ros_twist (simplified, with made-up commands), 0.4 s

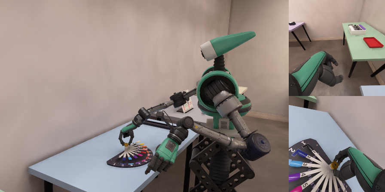R 535 53 72, -1 1 -100, 99 15 -1, 17, tips 10 30 123, 23 65 125, 6 60 124, -10 42 56, -22 42 51. L 261 581 220, 54 1 -84, 5 -100 2, 21, tips 15 -22 124, 15 -72 125, 7 -44 74, -9 -40 66, -21 -39 60. Base. Camera 64 1428 677, 25 -95 -20, -96 -27 4

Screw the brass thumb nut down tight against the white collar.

right_twist: {linear: {x: 0.002, y: -0.001, z: 0.000}, angular: {x: 0.00, y: 0.00, z: -0.72}}
right_gripper: {position: 0.019}
right_thumb: {thumb_x: -0.028, thumb_y: -0.031, thumb_z: 0.004}
right_index: {index_x: 0.002, index_y: 0.020, index_z: 0.004}
right_middle: {middle_x: 0.000, middle_y: 0.012, middle_z: 0.004}
right_ring: {ring_x: 0.003, ring_y: -0.001, ring_z: 0.001}
right_little: {little_x: 0.000, little_y: 0.000, little_z: 0.000}
left_twist: {linear: {x: 0.000, y: 0.000, z: 0.000}, angular: {x: 0.00, y: 0.00, z: 0.00}}
left_gripper: {position: 0.022}
left_thumb: {thumb_x: 0.000, thumb_y: 0.000, thumb_z: 0.000}
left_index: {index_x: 0.000, index_y: 0.000, index_z: 0.000}
left_middle: {middle_x: 0.000, middle_y: 0.000, middle_z: 0.000}
left_ring: {ring_x: 0.000, ring_y: 0.000, ring_z: 0.000}
left_little: {little_x: 0.000, little_y: 0.000, little_z: 0.000}
cmd_vel: {linear: {x: 0.000, y: 0.000}, angular: {z: 0.000}}
